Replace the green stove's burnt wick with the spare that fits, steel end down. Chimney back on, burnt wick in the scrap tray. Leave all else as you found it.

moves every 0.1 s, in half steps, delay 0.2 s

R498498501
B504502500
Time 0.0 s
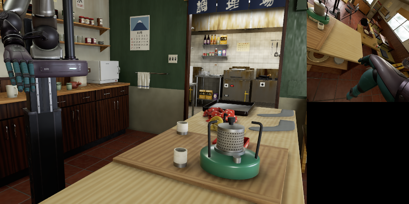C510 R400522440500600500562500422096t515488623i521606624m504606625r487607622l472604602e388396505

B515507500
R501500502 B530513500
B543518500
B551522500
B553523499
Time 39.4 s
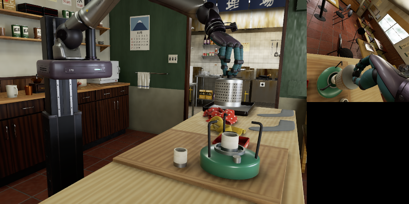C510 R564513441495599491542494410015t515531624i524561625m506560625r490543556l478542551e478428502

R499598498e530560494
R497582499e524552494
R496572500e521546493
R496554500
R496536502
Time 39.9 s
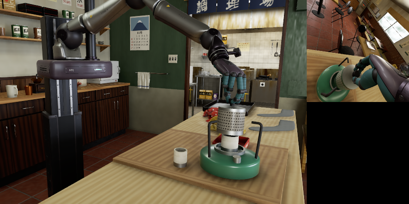C510 R565534439495599490542493409015t515531624i524561625m506560625r490543556l478542551e484440501

hold
hold
hold
hold
R497500499
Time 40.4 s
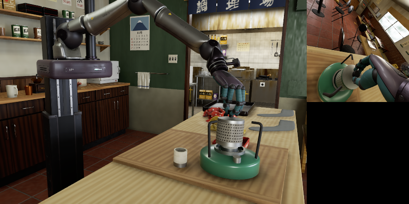C510 R565541439495599490542493409015t515531624i524561625m506560625r490543556l478542551e486443501

R497504497
R498508494
R498508494
R498508496
R499508503
R500506506
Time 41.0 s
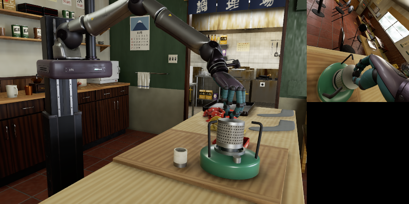C510 R565542438495599490542493409015t515531624i524561625m506560625r490543556l478542551e486444501

R502504510
R501504508
R500506504501500497500
R496506500503500497500
R493506494505500496500
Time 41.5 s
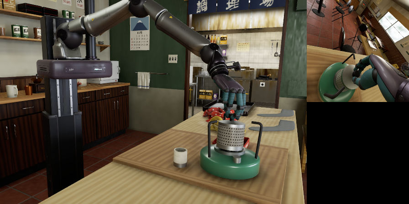C510 R566544439495599490542493409015t515531624i524561625m506560625r490543556l478542551e487446501

R489504489507502495500
R490502487508500494500t504528489i497483493
R490502487510500494500
R490502487509500496500
R491502489507500497500
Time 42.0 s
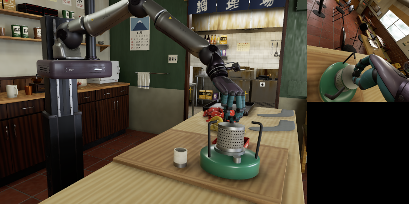C510 R565546438498600494541495409015t515531624i525561625m506560625r490543556l478542551e486445498

hold
R495500498
hold
hold
R496500502t502515495i498492497m500493497
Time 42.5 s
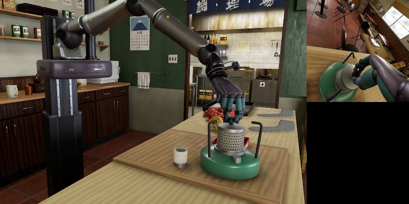C510 R565546436500600498541498409014t515531624i525561625m506560625r490543556l478542551e485445496

Rt500499500i500499500m500499500
Rt500498500i500502500m500502500
Rt500496500i500504500m500504500
Rt500495500i500507500m500508500r500499502l500499501
Rt500495500i499506500m500509500r500497503l501497503
Rt500498500m500505500r500498506l500499504
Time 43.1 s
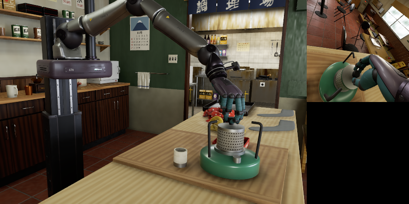C510 R565547437500600498541498409024t515526624i525566625m506564625r490542556l478542551e485445496

Ri499501500m500501500r500499504l501499503
R496488500t500495500i499505500m500505500r500500503l500501504
R496470500r500500502l501499504
R494446502t500491500i500509500m500509500r500500502l501499504
R491422504r500500502
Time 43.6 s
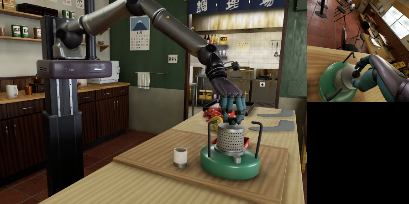C510 R564545436500600498541498409037t515521624i524573625m506573625r490540562l478540557e485444496

R475408513r500500502
R454402524r500500502
R429412538r500500502
R406430550
R394450557
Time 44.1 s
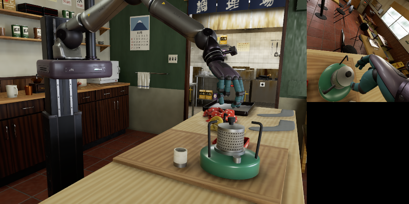C510 R559529439500600497541498409050t515514624i524579625m506579625r490540565l479539559e478430499

R388466559
R397476554e448430547
R414484544
R440490532
R465494519
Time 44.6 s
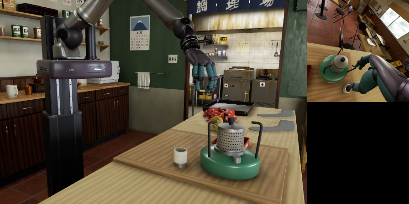C510 R540522450500600497541497409050t515514624i524579625m506579625r490540566l479539559e468413510

R482496510
hold
hold
hold
hold
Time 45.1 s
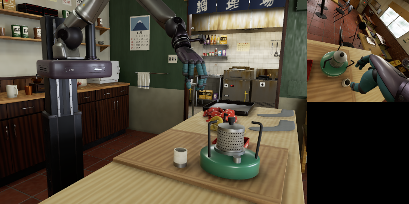C510 R536522452500600498541498409050t515514624i524579625m506579625r490540566l479539559e466411512

hold
hold
hold
hold
hold
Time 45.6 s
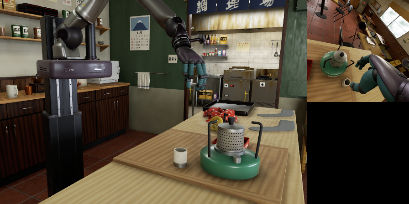C510 R536521452500600498541498409050t515514624i524579625m506579625r490540566l479539559e466411512

hold
hold
hold
hold
hold
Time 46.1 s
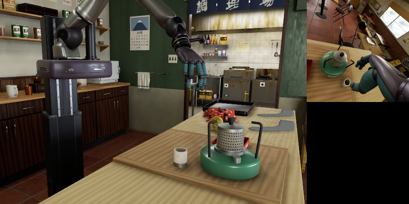C510 R536521452500600498541498409050t515514624i524579625m506579625r490540566l479539559e466411512

done
